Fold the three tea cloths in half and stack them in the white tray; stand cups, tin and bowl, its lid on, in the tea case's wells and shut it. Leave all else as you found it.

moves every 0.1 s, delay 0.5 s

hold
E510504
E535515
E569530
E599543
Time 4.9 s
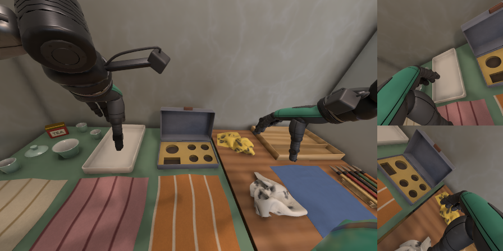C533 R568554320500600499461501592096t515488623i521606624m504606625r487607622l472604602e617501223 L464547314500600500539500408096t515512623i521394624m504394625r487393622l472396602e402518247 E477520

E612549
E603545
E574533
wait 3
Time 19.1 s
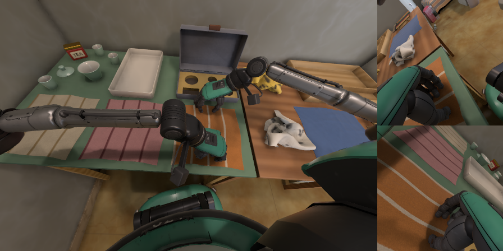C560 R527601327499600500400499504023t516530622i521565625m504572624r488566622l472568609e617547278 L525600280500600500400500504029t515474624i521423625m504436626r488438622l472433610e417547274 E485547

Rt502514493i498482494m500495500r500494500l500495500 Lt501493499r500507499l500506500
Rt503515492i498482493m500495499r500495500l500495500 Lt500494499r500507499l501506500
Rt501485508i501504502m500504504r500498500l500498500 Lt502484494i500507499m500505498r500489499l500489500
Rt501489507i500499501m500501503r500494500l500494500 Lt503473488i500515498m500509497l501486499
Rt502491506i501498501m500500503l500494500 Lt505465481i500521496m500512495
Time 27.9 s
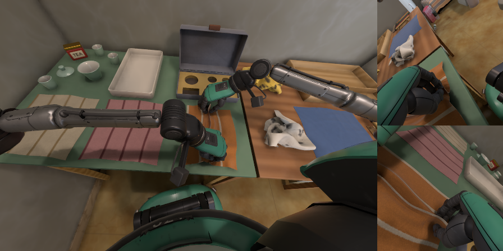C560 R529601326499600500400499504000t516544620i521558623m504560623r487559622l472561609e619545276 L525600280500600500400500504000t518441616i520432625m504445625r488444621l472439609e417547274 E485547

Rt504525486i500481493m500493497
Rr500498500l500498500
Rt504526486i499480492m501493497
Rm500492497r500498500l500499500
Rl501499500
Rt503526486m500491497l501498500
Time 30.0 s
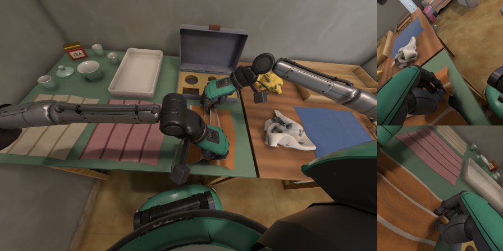C560 R529596326500600500400500504000t515549620i528552624m503557625r487551622l473553609e618544277 L525595280500600500400500504000t518441616i520432625m504445624r488444621l472439609e417544275 E485547

R499480506i491484493m502488494 L499480505
R499480506l500499500 L499480506
R499480507 L498480506
R499479508i492482491m502487494 L498481507e500488502
R499480509r500499500 L498481508
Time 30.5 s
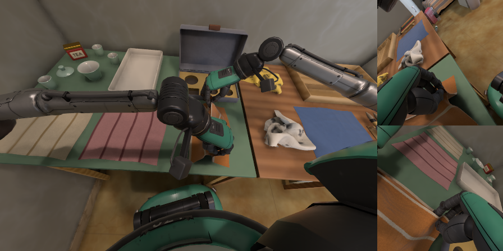C560 R529587328500600500400500504000t515550620i528552624m503557626r487550622l473552609e618543278 L525586281500600500400500504000t518441616i520432625m504445624r488444621l472439609e417541276 E485547

R498481509t505525485 L498481509
R499481510 L498482509
R498482510 L498483509
R499483511 L498484509
R499485510e492498510 L497486509
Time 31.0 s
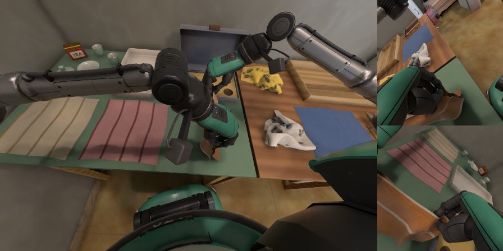C560 R528577331500600500400500503000t514550620i526553625m504557626r487550622l472551609e616543282 L524576285500600500400500504000t518441616i520432625m504445624r488444621l472439609e417535277 E485547

R499486510e493497509 L497487509
R499487509 L497488508
R499489508 L498490507
R499492506 L499492506
R500496504 L499496503
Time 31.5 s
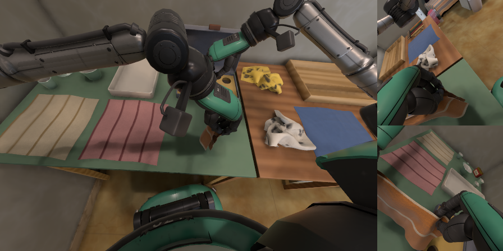C560 R527568336500600500400500503000t514550620i525553625m504557626r487549622l472551609e612543287 L523567289500600500400500504000t518441616i520432625m504445624r488444621l472439609e417532277 E485547

hold
hold
hold
hold
B502504501
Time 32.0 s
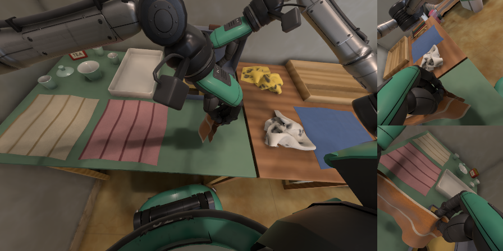C560 R527563340500600500400500504000t514550620i525553625m504557626r487549622l472551609e609543290 L522562293500600500400500504000t518441616i520432625m504446624r488444621l472439609e418531278 E485547

B507515502
B513529505
R495500501 B519543507
B523552509
L496500500 B526558509
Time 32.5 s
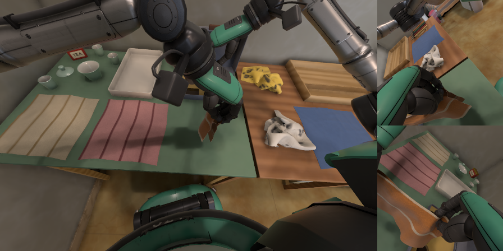C560 R527563340500600500400500504000t514550620i525553625m504557626r487549622l472551609e609543290 L522562293500600500400500504000t518441616i520432625m504445624r488444621l472439609e417531278 E485547

B526558510
Lt501484490 B524555510
B521547508
B517537506
B511524504
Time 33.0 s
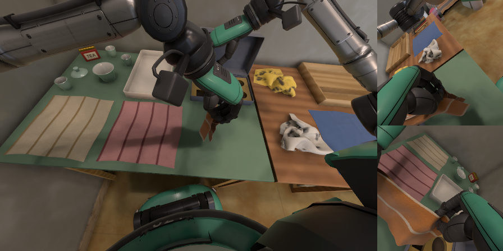C560 R527563340500600500400500504000t514550620i525553625m504557626r487549622l472551609e606543291 L522562293500600500400500504000t518441616i520432625m504446624r488444621l472439609e414531278 E485547

Lr500501499 B505511502
Li500518494
R504499500500500501500
R502500500 Lr500502499
hold
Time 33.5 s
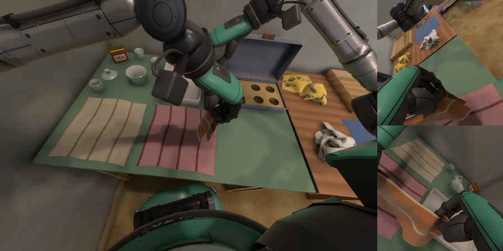C560 R527563340500600500400500504000t514550620i525553625m504557626r487549622l472551609e609543290 L522562293501600500400501504000t518440617i520432625m504445624r488444621l472439609e418531278 E485547

hold
hold
hold
L501500500
R500500500 L500500500
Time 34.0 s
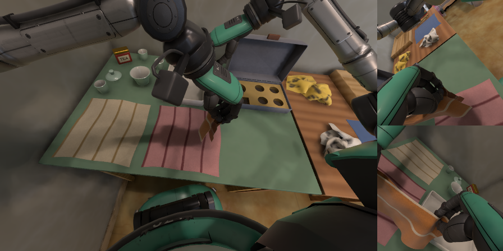C560 R527563340500600500400500504000t514550620i525553625m504557626r487549622l472551609e609543290 L522562293500600500400500504000t519440617i521432625m504445624r488446620l472439609e417531278 E485547

hold
hold
hold
hold
hold
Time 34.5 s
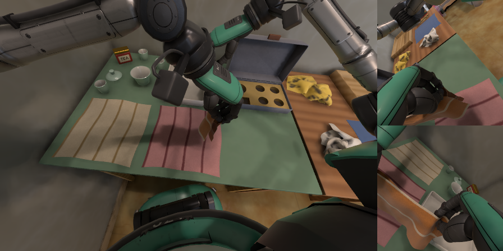C560 R527563340500600500400500504000t514550620i525553625m504557626r487549622l472551609e609543290 L522562293500600500400500504000t519440617i521432625m504445624r488446619l472439609e418531278 E485547

hold
hold
hold
hold
R500499500
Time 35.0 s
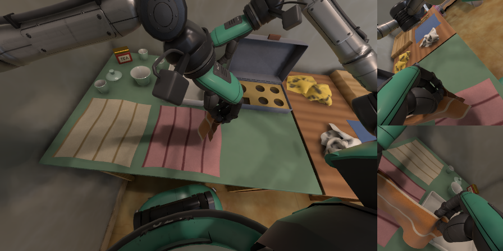C560 R527563340500600500400500504000t514550620i525553625m504557626r487549622l472551609e609543290 L522562293500600500400500504000t519440617i521432625m504445624r488446619l472439609e418531278 E485547

hold
hold
R499500505501501500500 L499499505
R498500511502501500500 L498499511
R497499517503501500500 L497500516
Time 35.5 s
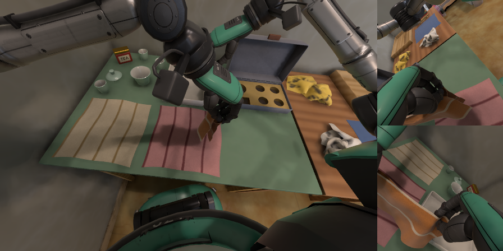C560 R527563340500600500400500504000t514550620i525553625m504557626r487549622l472551609e609543290 L522562293500600500400500504000t519440617i521432625m504445624r488447619l472439609e418531278 E485547

R496499519504501500500 L497500519500499500500
R496500521505502500500 L497500521
R496500522505503499500 L498499522500499500500
R497499524506503499500 L497499524500499500500
R497499525506502500500 L497499526
R497500526506502500500 L497500527500499500500
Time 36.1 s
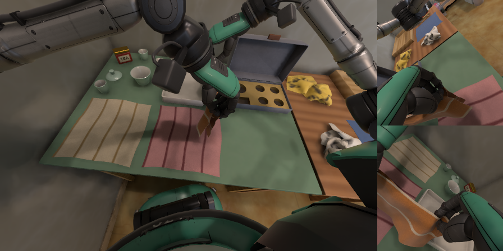C560 R526563346500600504400500505000t514550620i525553625m504557626r487549622l472551609e606543292 L521562299500600500400500504000t519440617i521432625m504445624r488447619l472439609e419531278 E485547

R497500527506503500500 L498500528500499500500e509497504
R496500528507503500500 L498499529500498500500
R497500528507503500500 L498499529
R497500529507502500500 L498500529501498500500
R498500529507502500500 L498501529
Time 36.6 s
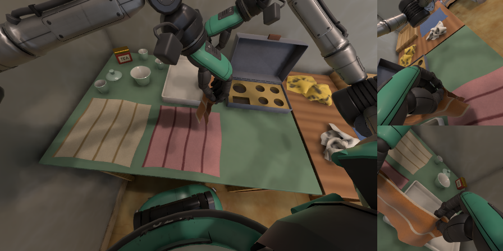C560 R524563358501599513400500509000t514551620i525554625m504557626r487549622l472551609e601544296 L520562312500600500400500502000t519440617i521432625m504445624r488447619l472439609e422532280 E485547

R499502528507502500500 L499502529
R500503527507503500500 L500503528500499500500
R500504527507503500500 L500504528500498500500
R501505526507502500500 L500504527
R501505524507502500500i494480490 L500505525501498500500
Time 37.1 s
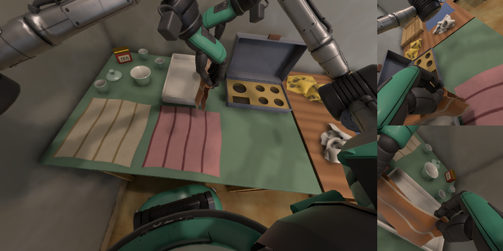C560 R522563373502597523401498513000t514551620i525554626m504557626r487549622l472551609e595545301 L518562326500600500400500499000t519440617i521432625m504445624r488447619l472439609e428531282 E485547

R502505523506502500500 L501505523e517495503
R501505522506502500500 L501504522e517491503
R501505520505502500500 L501503520501499500500e517489503
R501504517505502500500 L501504518e517491502
R502502515504501500500 L501503515500498500500e516493501
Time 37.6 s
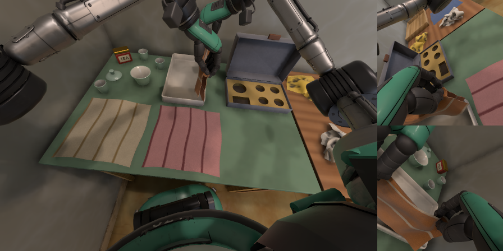C560 R523565386503594534402497517000t514551620i525554626m504557626r487549622l472551609e590545303 L518564340500600499400500497000t519440617i521432625m504445624r488446619l472439609e437531284 E485547

R502502509 L501501509500499500500
hold
hold
hold
hold
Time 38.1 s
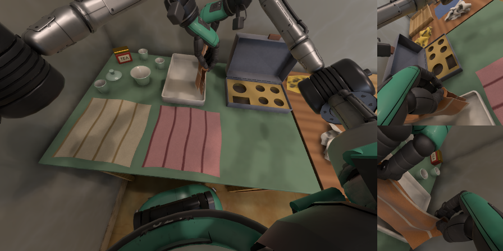C560 R523568396504591541402495520000t514551620i524555626m504558626r487549622l472551609e586545305 L519567350500600500400500495000t519441617i521432625m504445624r488446619l472439609e446527285 E485547

hold
hold
hold
R500502500 L500503499
R499506500 L500506499e497500500
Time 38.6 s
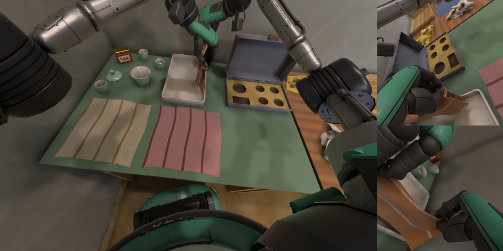C560 R524568397504591542402495520000t514551620i524555626m504558626r487549622l472551609e585545306 L519567351500600500400500495000t519441617i521432625m504445624r488446619l472439609e447527285 E485547

R499509500 L500509498e496499500
R499510500 L500509499e496499499
R500509500 L499510499
R500511499 L499511499
R499512500 L499511499
R498512500 L498511499
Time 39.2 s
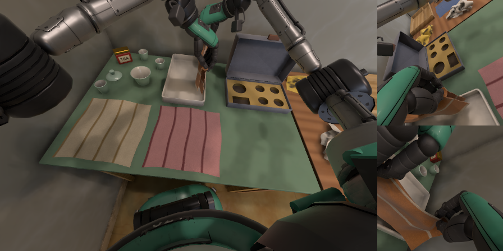C560 R523569397504591542402495520000t514551620i524555626m504558626r487549622l472551609e585546305 L519568351500600500400500495000t519441617i521432625m504445624r488446619l472439609e446527285 E485547

R498511500 L497511499500500499500
R497511500500500499500e500501500 L496511499500500497500
R493511500500500498500 L493511500500500496500
R490511501500500497500 L489510500500500495500
R488510501500500497500 L487509500499499494500
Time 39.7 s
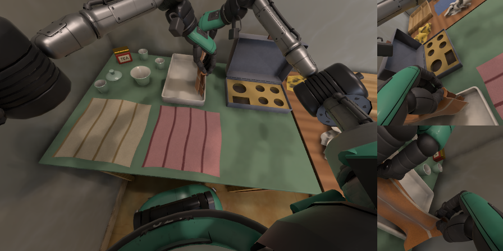C560 R523575397504591542402495520000t514551620i524555626m504558626r487549622l472551609e585548305 L519574351500600500400500495000t519441617i521432625m504445624r488446619l472439609e446529285 E485547

R487509501500500497500 L486508500499500494500
R486507501500500497500 L486508500499500494500
R486507501500500497500 L485507500500500495500
R485506501500500497500 L485506500499500495500
R485506501500500497500 L484506500499500495500
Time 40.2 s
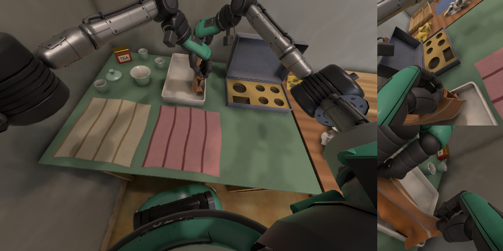C560 R520580398506591541402498520000t514551620i524555626m504558626r487549622l472551609e583549305 L515579351506600500400506495000t519441617i521432625m504445624r488446619l472439609e440534284 E485547

R485506501500500497500 L484507500499500494500e488507496
R486506501500500497500 L485507500500500494500
R486506501500500497500 L486507500500500494500
R486507501500500496500 L487507500499500494500t501484489
R487508501500500496500 L487508500499500495500
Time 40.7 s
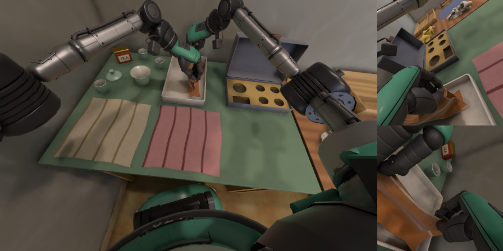C560 R513584398511590541402503519000t514551620i524555626m504558626r487549622l472551609e577549308 L509583352515599499401515495000t519441617i521432625m504445624r488446620l472439609e434539283 E485547

R488508501500500497500 L488508500499500495500
R489508501500500497500 L488508500499500495500
R490507501500500497500 L489507500499500495500
R490507501 L489507500500500495500
R491507501500500498500 L490507500500499496500
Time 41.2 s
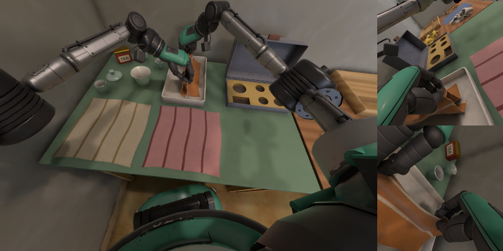C560 R506587399516590541402509519000t514551620i524555626m504558626r487549622l472551609e569549309 L502586353525597498403525495000t519441617i521432625m504445624r488446620l472439609e430544281 E485547

R491506500 L491507500499499497500
R492505500500500498500 L492506500499500498500
R493505500 L493506499500500498500
R495505501 L494505499500500498500
R497504500 L496503499
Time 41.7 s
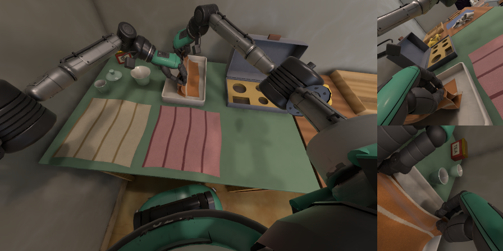C560 R501592399520589541403513519000t514551620i524555626m504558626r487549622l472551609e563548310 L496591353534594497406534495000t519441617i521432625m504445624r488446620l472439609e428548279 E485547

hold
hold
hold
R502493499500500498500 L502493498500500501500
R503487497 L503486496500500502500
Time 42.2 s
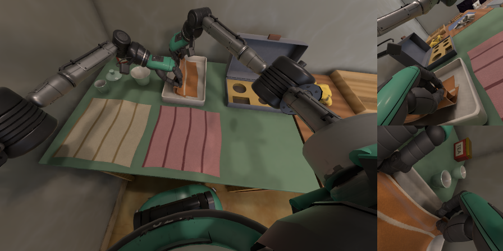C560 R498594400522589541403515519000t514551620i524555626m504558626r487549622l472551609e559548311 L493593353537593497407537494000t519441617i521432625m504445624r488446620l472439609e428550278 E485547

R504481496500500497500 L505480495500500503500
R506479496499500497500 L506479494500500504500
R507477496499501496500 L508478494500500505500e493485502
R510477496500501496500 L510477494500500505500e494483502
R512477496500500495500 L512476494501500505500
